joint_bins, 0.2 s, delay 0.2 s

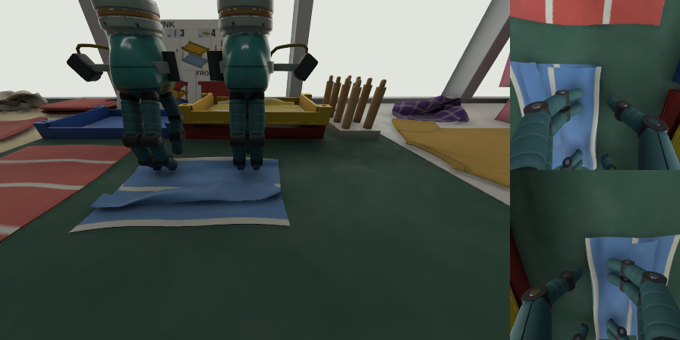R joints 107 37 -77 104 -94 86 89, 431 10 24, 0 0 -100, -100 -1 0, 34, tips 0 -26 145, 12 25 146, -12 25 146. L joints 106 63 -83 120 -91 79 80, 431 135 24, 0 0 -100, 100 0 0, 34, tips 0 26 146, 12 -25 147, -12 -25 146. Torso joints 396. Base. Head 0 32. Camera 187 0 143, 85 0 -53, 0 -100 0

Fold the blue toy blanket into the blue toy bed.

128 128 128 128 128 128 128 69 128 128 128 128 128 128 128 128 128 128 128 128 128 128 128 128 69 128 128 128 128 128 128 128 128 128 128 128 128 128 128 128
